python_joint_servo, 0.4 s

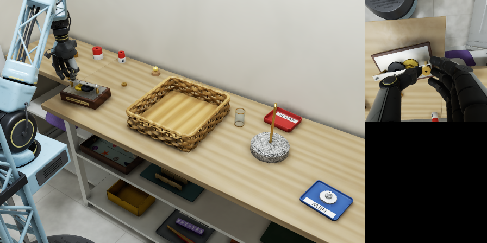R joints -2 38 35 104 -28 47 -27, 637 305 918, 0 0 -100, 21 98 0, 19, tips 0 -22 176, 30 17 177, 0 21 178, -30 16 177. Torso joints 469. Base. Camera -546 -991 1887, 69 40 -60, 49 -87 -2
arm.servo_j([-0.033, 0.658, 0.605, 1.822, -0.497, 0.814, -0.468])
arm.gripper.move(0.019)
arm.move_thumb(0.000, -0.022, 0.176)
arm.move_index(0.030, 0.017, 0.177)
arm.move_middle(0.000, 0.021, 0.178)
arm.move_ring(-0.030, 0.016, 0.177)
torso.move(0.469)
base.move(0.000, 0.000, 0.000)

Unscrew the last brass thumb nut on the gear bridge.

arm.servo_j([0.101, 0.731, 0.803, 1.822, -0.670, 0.881, -1.143])
arm.gripper.move(0.005)
arm.move_thumb(0.000, -0.017, 0.174)
arm.move_index(0.030, 0.017, 0.178)
arm.move_middle(0.000, 0.016, 0.176)
